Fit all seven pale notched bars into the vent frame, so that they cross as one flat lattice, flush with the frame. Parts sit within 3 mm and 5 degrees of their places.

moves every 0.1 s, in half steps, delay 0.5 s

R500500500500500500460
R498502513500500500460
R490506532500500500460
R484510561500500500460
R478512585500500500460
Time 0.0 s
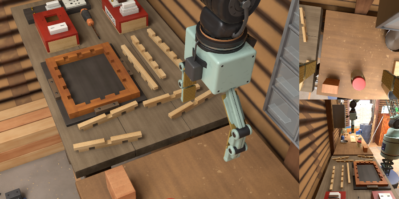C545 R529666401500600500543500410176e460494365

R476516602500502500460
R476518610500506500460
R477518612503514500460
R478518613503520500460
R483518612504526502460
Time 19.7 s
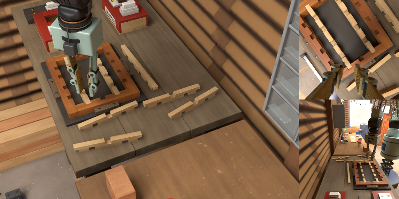C545 R447711479500600502594501465031e431518434

R532512436496550498500
R522526458496534498500
R510536481496516498500
R503532495497504500500
R500520500
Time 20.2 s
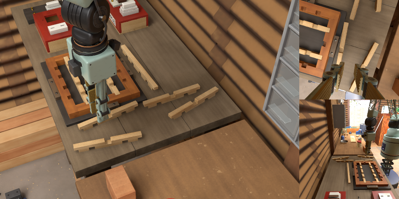C545 R459711454499600502552502414031e444514423

hold
hold
hold
R500514500
R500526500
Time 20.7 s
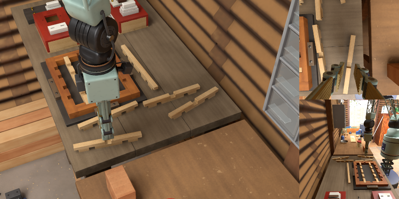C545 R464717444500600501526501404031e451517423

R501538502
R500540500
R500536500
R500528500
R499512498
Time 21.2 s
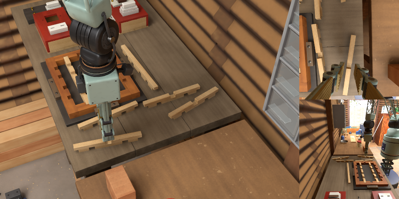C545 R464719444500600500527500404031e452519424

hold
R500500500
hold
R500500500500500500469
R500500500
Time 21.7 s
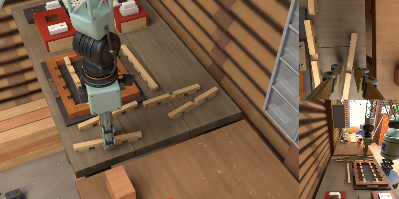C545 R464728444500600500527500404031e456526431

hold
hold
hold
hold
R500496500
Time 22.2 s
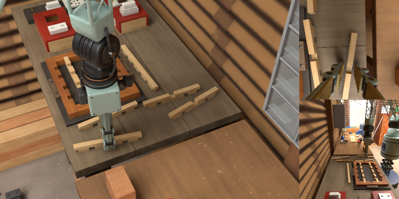C545 R464728444500600500527500404031e457527431

R500482500
R500462500
R498438507
R496424520500498500500
R488434550498496501500
R479458581498494501500
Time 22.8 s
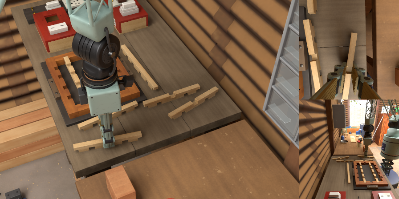C545 R464728444500600500527500404015e456527431

R475482603497490500500
R473494607500490500500
R473500607503490500500
R473502607504490502500
R472502608506490500500
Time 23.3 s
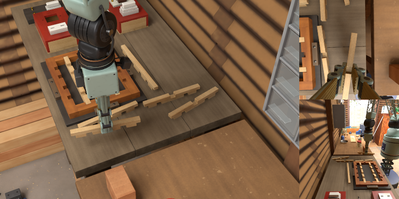C545 R463713449500600501528501404015e448515422

R472504603506490500500
R476510589504492502500
R480518572504494502500
R490526543
R496528517
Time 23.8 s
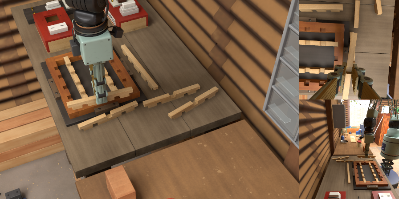C545 R457711475501600498536498407015e437519432

R500526500
R502522499
R500510497
R500504500
hold
